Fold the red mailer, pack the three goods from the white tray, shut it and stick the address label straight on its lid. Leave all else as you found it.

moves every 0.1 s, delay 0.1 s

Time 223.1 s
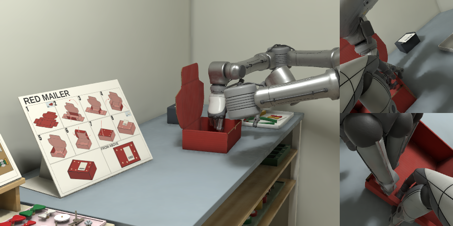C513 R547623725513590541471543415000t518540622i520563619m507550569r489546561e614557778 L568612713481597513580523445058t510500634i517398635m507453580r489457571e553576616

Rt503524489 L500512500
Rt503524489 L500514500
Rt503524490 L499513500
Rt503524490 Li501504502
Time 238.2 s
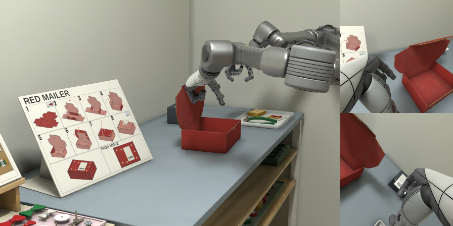C513 R569580763500600500401500515026t515521622i517580623m507547580r489544571e673538802 L528576633540576551586488450058t510500634i516398635m507453580r489457571e584538523

hold
hold
hold
L502499499
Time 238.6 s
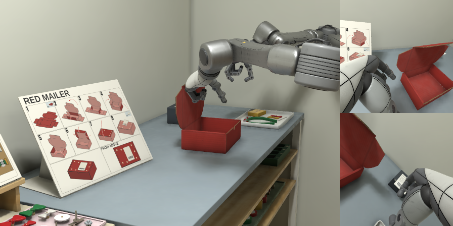C513 R569581763500600500401500515026t515521622i517580623m507547580r489544571e673538802 L528576633542575552585487449058t510500634i516398635m507453580r489457571e584538523

L503499499
R502499500 L503499499
hold
hold
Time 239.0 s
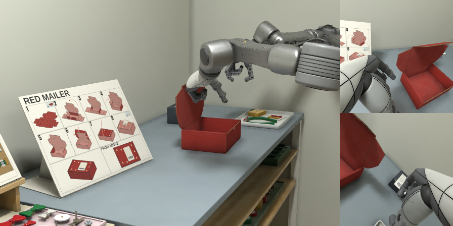C513 R569581763500600500401500515026t515521622i517580623m507547580r489544571e673537802 L529576633542575551585487449058t510500634i516398635m507453580r489457571e584538523

R501499500
hold
Ri500500501
Rt499497504i500506506m500500507
Rt497487510i502517511m499504526
Rt495476511i506526510m498530548
Rt495473506i506524505m499555546
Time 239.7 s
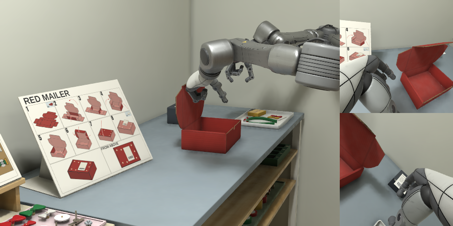C513 R569580763500600500401500515040t513514630i517593633m507548597r489544571e673537802 L529576633542575551585487449058t510500634i516398635m507453580r489457571e584538523

Ri506513501m500559528
Ri504505499m503536508
Rm502518500
Rt500499500
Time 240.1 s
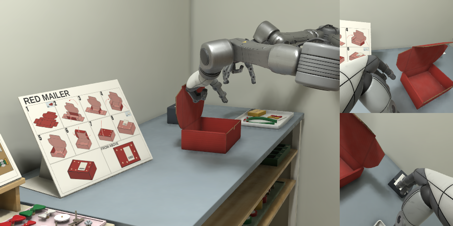C513 R569580763500600500401500515103t509491633i525611635m507609636r489544571e673537802 L529576633542575551585487449058t510500634i516398635m507453580r489457571e584538523

Ri501501500m500504500
hold
R506502502500497500500t501505501i500494501m500497500
R520512510500490500500t501508501i500490501m500493500
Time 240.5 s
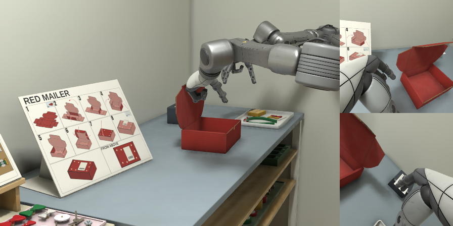C513 R570581763500600500401500513104t509491633i526611635m507612635r489544571e674537802 L529576633542575551585487449058t510500634i516398635m507453580r489457571e584538523

R534521518500483500500t502511501i500488501m500490500
R542526522500480500500t502510500i500490500m500489500
R543527522500480500500t502509500i500490500m500489500
R541527521499480500500t501509500i500490500m500489500
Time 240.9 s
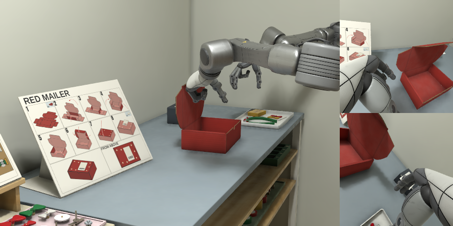C513 R584591771500600501401500487078t511504634i525597636m507600635r489544571e694531800 L529576633542575552585487449058t510500634i516398635m507453580r489457571e584538523

R541526521499479500500t502509500i500490500m500489500
R541526522499479500500t502510500i500490500m500489500
R541526522500479500500t501509500i500489500m500489500
R541527522500480499500t502509500i500489500m500489500
